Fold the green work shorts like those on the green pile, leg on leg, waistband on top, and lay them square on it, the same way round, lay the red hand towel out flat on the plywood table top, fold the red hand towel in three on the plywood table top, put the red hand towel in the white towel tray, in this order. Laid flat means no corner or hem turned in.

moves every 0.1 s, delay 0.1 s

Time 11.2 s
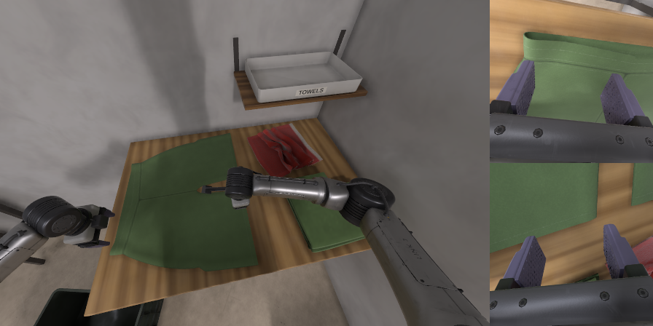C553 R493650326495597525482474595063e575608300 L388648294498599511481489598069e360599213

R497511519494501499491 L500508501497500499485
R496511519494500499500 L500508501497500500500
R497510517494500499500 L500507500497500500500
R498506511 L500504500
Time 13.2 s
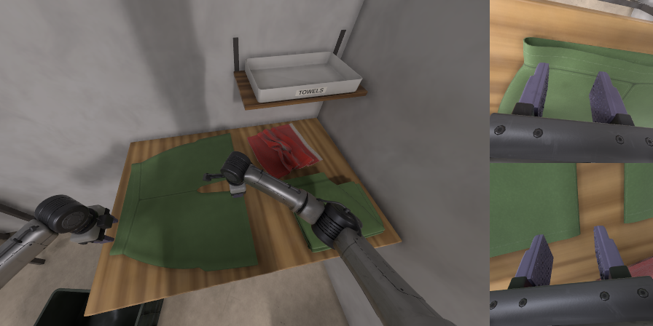C553 R491656336497599514482486597050e563626291 L388652294499600506481494598050e361601215

B516500500
B528500500
B539500500
B548501499
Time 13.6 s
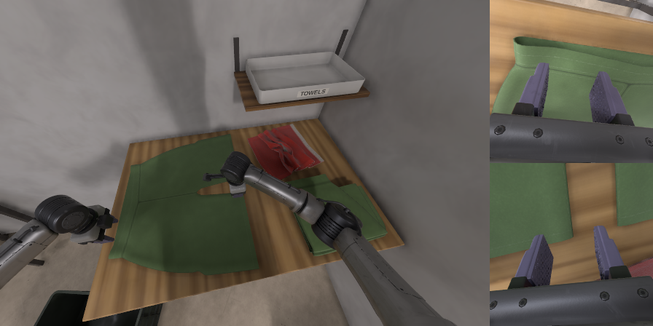C553 R491656335497599514482486597050e562626294 L388652294499600505481494598050e360601217

B556501499
B561500500
B564500500
B565501499
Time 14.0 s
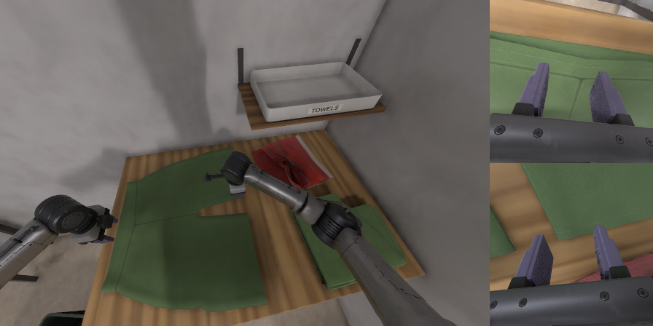C553 R491656336497599514482486597050e562626295 L388652294499600506481494598050e360601218

B563501499
B559500500
B553500500
B545501499
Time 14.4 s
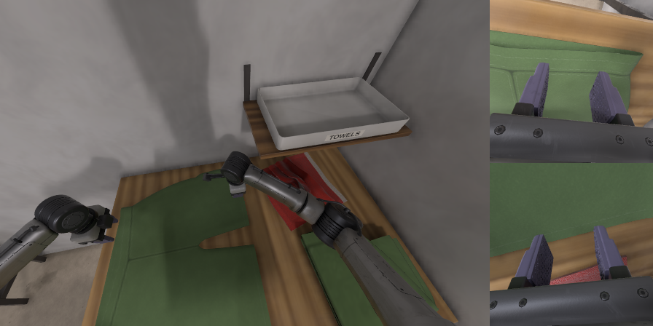C553 R491655336497599514482486597050e562626293 L388652294499600506481494598050e360601217

B536501499
B525500500
B513500500
hold
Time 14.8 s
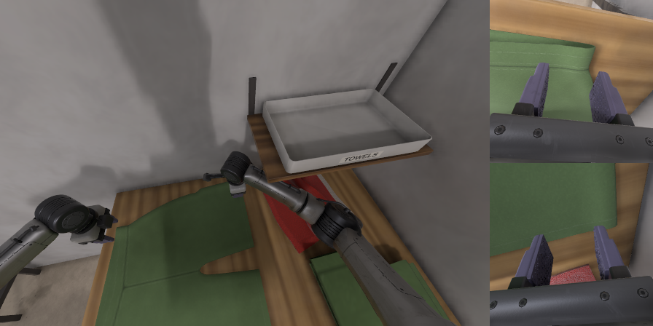C553 R491655336497599514482485597050e563626291 L388652294499600506481494598050e361601215

hold
hold
hold
hold
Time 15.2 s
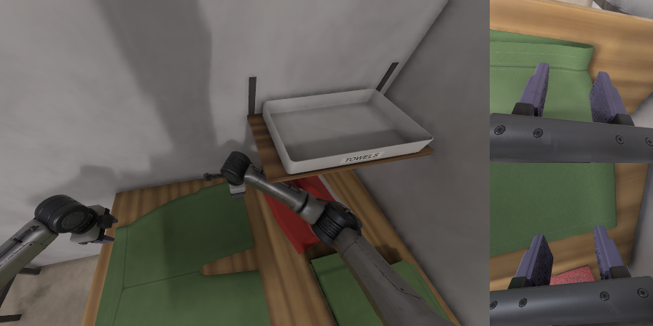C553 R491656336497599514482486597050e563626291 L388652294499600505481494598050e361601215

hold
hold
R499504504498500500500 L500505500499500500500
R498507510496500499497 L501510502
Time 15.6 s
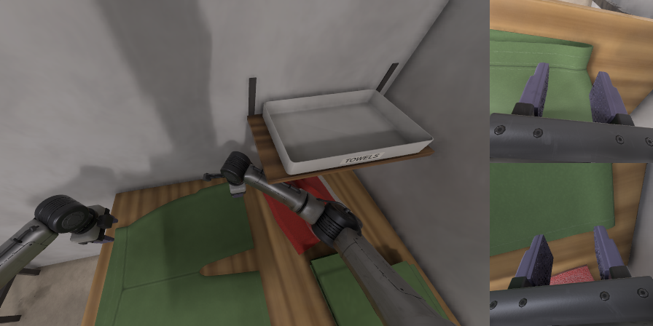C553 R491656336497599514482486597050e562626291 L388652294499600505481494598050e361601215

R497507512495500499500 L501511503498500499500
R496507511496499499500 L501511502498500499497
R497508511496499499500 L500511501498500500500
R497508510495500499500 L501511501498500500500
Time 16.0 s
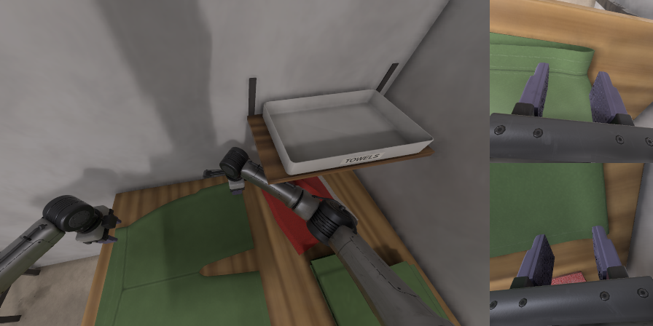C553 R490659341499600507481493598047e557623292 L388657295500600503481497598050e362604217

R498508511495500499500 L501511502
R497508510496500500500 L501511502499500500500
R498508506498500500500 L500511501499500500500
R499508502 L500510500
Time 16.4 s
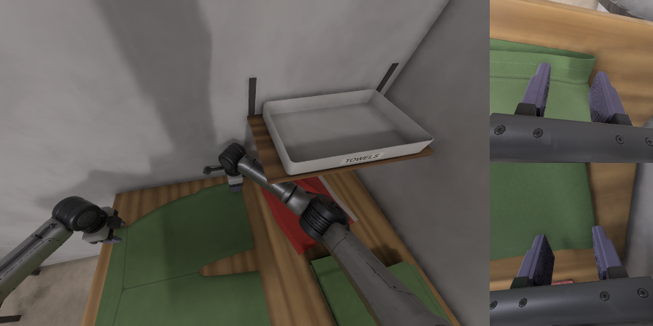C553 R489663345500600500481500598047e552621293 L388662296500600500481500598047e364606218

R500508500 L500510499
R501508500 L500509500
L500505500
R500501501
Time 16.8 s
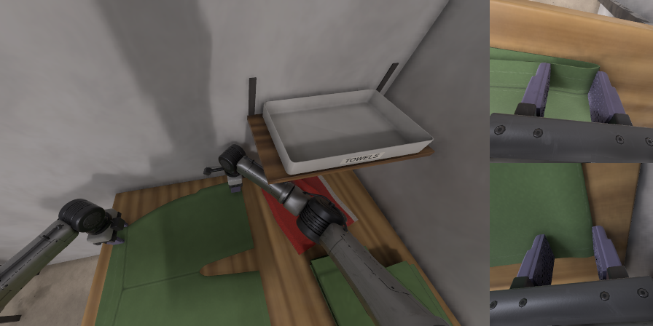C553 R489666346500600500481500598047e551622293 L388666295500600500481500598047e364607219

R500500501500500500497 L500500500500500500497
R500500500500500500509 L500500500500500500496
L500500500500500500509
hold
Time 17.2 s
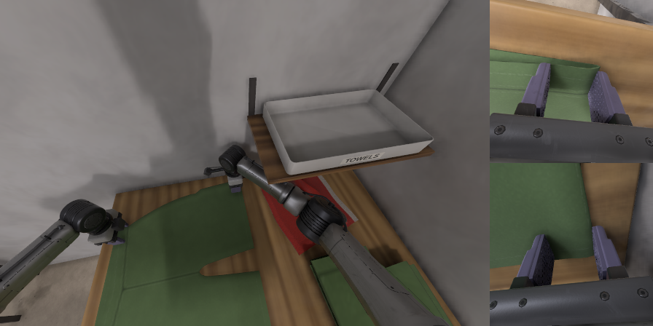C553 R489666346500600500481500598047e551622293 L388666295500600500481500598043e364607218

hold
hold
hold
hold
R500502500 L500502500
